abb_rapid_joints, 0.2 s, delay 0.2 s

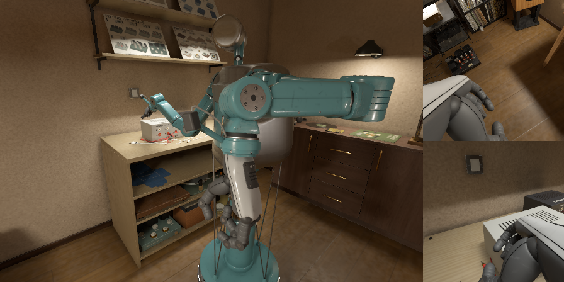R joints 34 4 38 104 144 77 -106, 481 -596 1007, 63 -24 -74, -35 -94 0, 14, tips 17 27 106, 17 67 108, 7 44 74. L joints 100 106 -94 106 -103 84 -56, 336 593 1028, 43 -33 -84, 38 -78 50, 12, tips 17 -28 106, 17 -66 108, 6 -44 74. Torso joints 346. Base. Camera 421 883 1276, -26 -92 -29, -96 27 1
T_ROB_R: MoveAbsJ [34.0,4.3,38.0,103.8,144.3,76.9,-106.0], vmax, fine, tool0;
T_ROB_R: g_MoveTo 13.5;
T_ROB_R: Set_thumb [17.1,26.8,106.0];
T_ROB_R: Set_index [17.2,67.0,107.6];
T_ROB_R: Set_middle [6.6,43.7,74.3];
T_ROB_L: MoveAbsJ [100.3,105.9,-94.3,106.0,-103.4,83.8,-55.7], vmax, fine, tool0;
T_ROB_L: g_MoveTo 12.1;
T_ROB_L: Set_thumb [16.9,-27.9,106.5];
T_ROB_L: Set_index [17.4,-66.4,108.1];
T_ROB_L: Set_middle [6.3,-43.6,74.2];
Set_torso [345.8];
Set_base [0.0,0.0,0.0];

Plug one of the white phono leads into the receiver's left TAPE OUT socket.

T_ROB_R: MoveAbsJ [33.6,4.4,38.1,98.0,143.6,72.1,-102.2], vmax, fine, tool0;
T_ROB_R: g_MoveTo 13.7;
T_ROB_R: Set_index [16.8,67.4,107.4];
T_ROB_R: Set_middle [6.6,43.7,74.4];
T_ROB_L: Set_thumb [16.9,-28.0,106.5];
T_ROB_L: Set_middle [6.3,-43.9,73.4];
